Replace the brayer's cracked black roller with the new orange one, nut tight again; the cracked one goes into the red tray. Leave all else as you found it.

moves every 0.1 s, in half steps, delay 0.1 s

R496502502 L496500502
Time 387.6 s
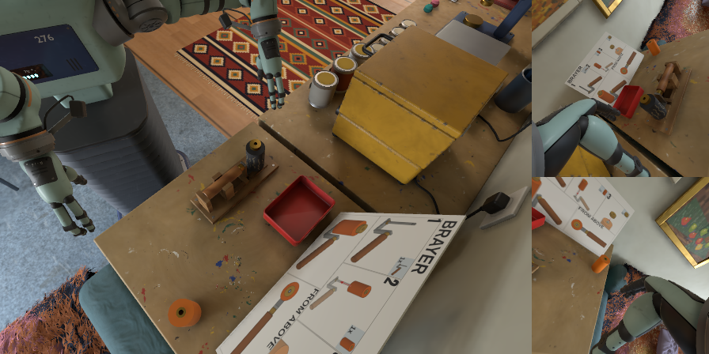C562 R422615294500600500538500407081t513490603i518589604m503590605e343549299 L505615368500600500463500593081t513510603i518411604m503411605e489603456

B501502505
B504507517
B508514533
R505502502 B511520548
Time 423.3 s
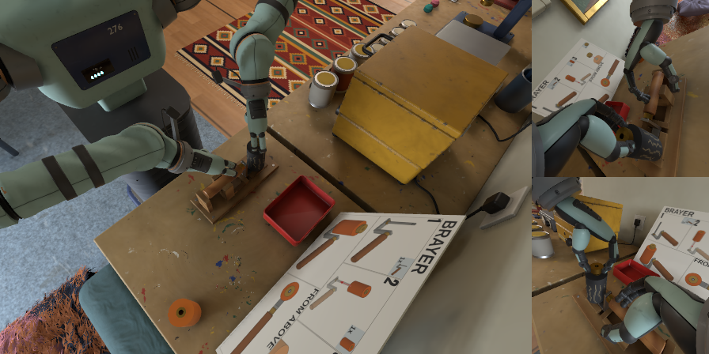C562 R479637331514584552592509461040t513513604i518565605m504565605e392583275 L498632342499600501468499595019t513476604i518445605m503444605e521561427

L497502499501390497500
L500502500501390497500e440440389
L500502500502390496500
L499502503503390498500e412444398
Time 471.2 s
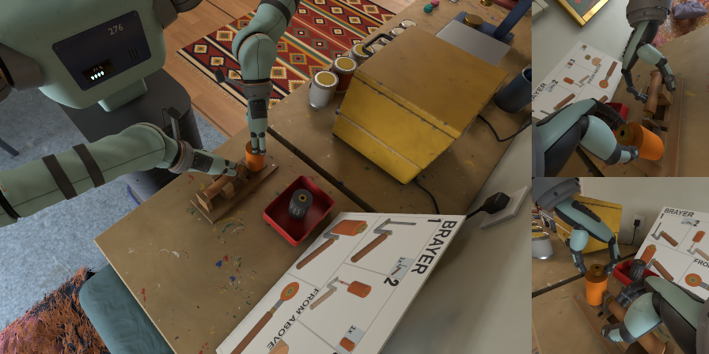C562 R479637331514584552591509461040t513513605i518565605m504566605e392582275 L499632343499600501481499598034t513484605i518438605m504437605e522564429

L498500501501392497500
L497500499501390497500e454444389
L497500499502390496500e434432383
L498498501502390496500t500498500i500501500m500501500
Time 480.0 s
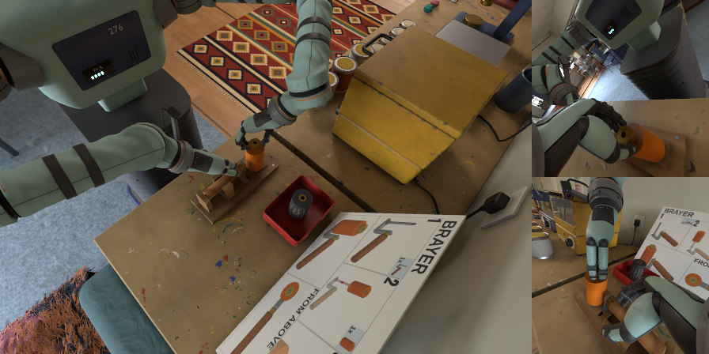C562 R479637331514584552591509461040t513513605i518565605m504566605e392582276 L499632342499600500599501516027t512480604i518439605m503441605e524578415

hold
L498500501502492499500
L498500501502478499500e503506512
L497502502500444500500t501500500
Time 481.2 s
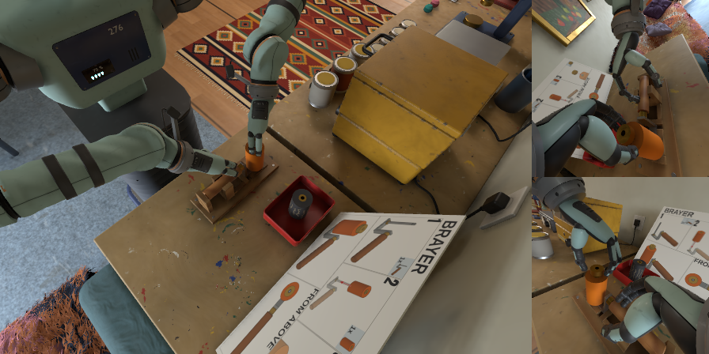C562 R479637331514584552591509461040t513513605i518565605m504566605e392582275 L499632343499600502496498600034t513484604i518437605m503437605e522565431

L498500501498400497500
L497500499499394498500
L497500499501390497500e463454393
L497502499502390496500e441432383
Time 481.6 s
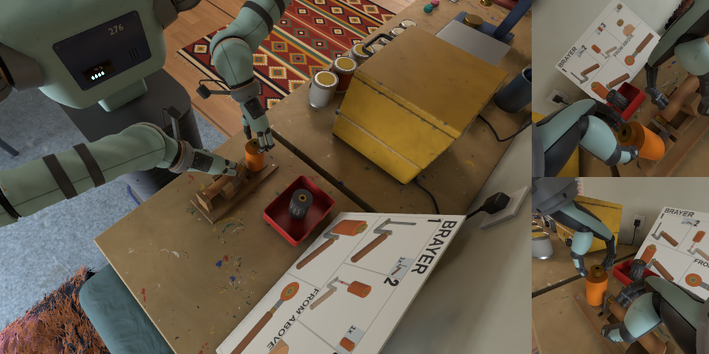C562 R479637331514584552591509461040t513513605i518565605m504566605e392582275 L499632343498600500427498569034t513484604i518437605m503437605e520561420

L497500499502390496500
L497500502502392496500t500497500i500504500m500503500e417442399
L495502503505398497500t500496500i500505500m500505500e374418398
L498500504503406498500i500505500e345416405
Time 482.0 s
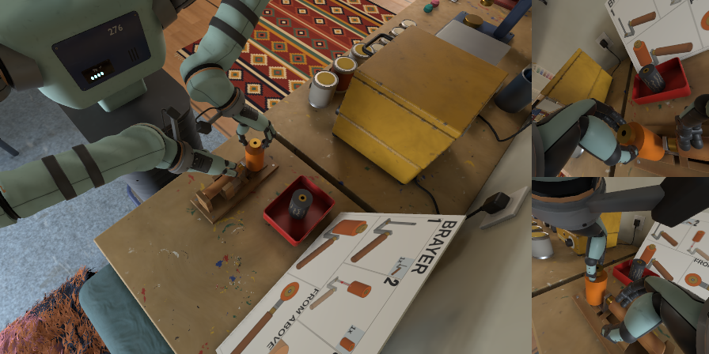C562 R479637331514584552591509461040t513513605i518565605m504566605e392582275 L498633343498600500400498494031t513483604i518439605m503439605e506547397

L500494500499432496500t500496500i500505500m500505500e384450439
L499494498501464497500i500505500m500505500e443484471
L501498502502492499500t500497500i500500499
L504500502500516500500t500499500i499503499m501500500
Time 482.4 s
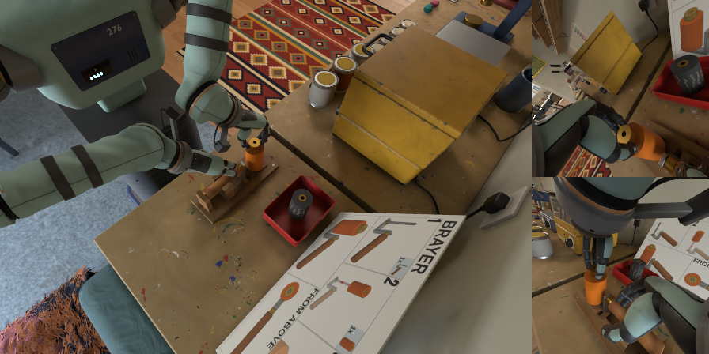C562 R479637330514584552591509461040t513513605i518565605m504566605e392582275 L498632342500600500411500454023t513479604i518442606m503444605e483536383

L502502503500552500500t500494499i499506499m500501500
L499502503499588498500t500491498i499507499m500502499
L498500504498606501500t500489498i500507499
L498502504498610501500t500490498i500508498e596522588
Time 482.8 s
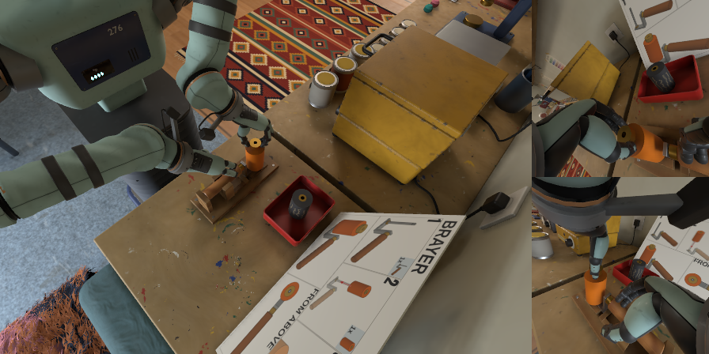C562 R479637330514584552591509461040t513513605i518565605m504566605e392582275 L498632342500600501400500500021t513478604i517444605m503445605e487534388

L499502503498610501500t500489497i500509497m500502499e611548604
L501502502498610501500
L501502502498610501500
L499500503498608501500
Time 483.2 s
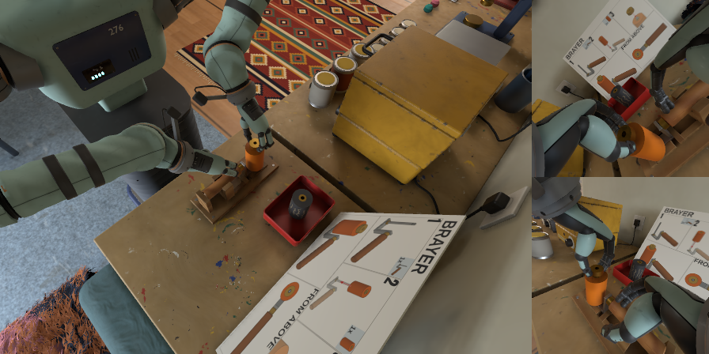C562 R479637331514584552591509461040t513513605i518565605m504566605e392582275 L499632342499600501433499574020t513477604i518444605m503446605e507542409

L499500503497588499500e523520561
L499500503497566499500
L497502502500558500500
L498502501501556502500e491488497
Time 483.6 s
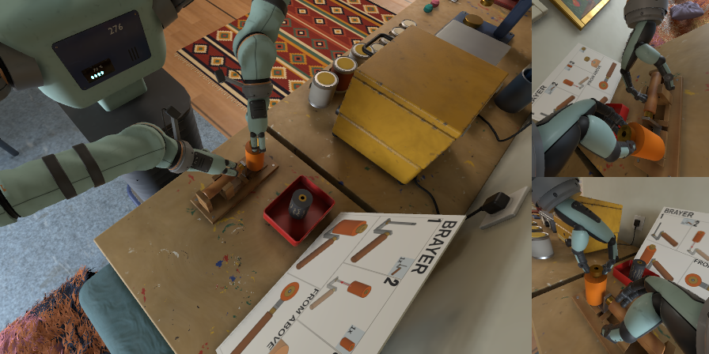C562 R479637331514584552591509461040t513513605i518565605m504566605e392582276 L499632343500600501483499599020t513477604i518444605m503446605e514547423

L499500498498554501500
L499500498497552499500e535562525
R499500503 L498500501500552500500t499492498i500508498
L498502504500556500500m500501500
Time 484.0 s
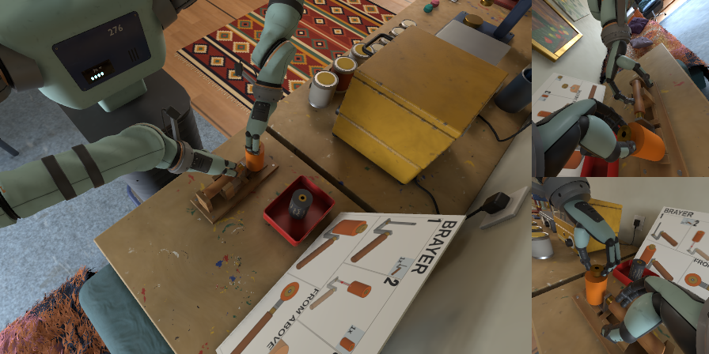C562 R479637331514584552591509461040t513513605i518565605m504566605e392582275 L499632342500600501528499596020t513477604i518444605m503446605e516551426

L497502502500574500500t499491497
L496500501501596502500t499490497i499509498m501502499
L496500501499608503500e518578448
L497500499499606503500m500504499e511576436
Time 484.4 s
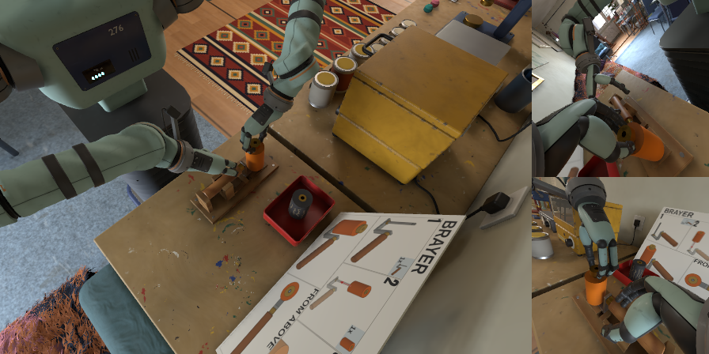C562 R479637331514584552591509460040t513513605i518565605m504566605e392582275 L499632342501600501579499561020t512477604i518443605m504445605e523567425

L498502501498578501500t500496499i500504499m500501500
L497502502500542500500t500501500i501500500m499500500
L495500503502510499500t500501500i501499500m500498500
L497500502502488499500t500501500i500498500m500497500e502510503
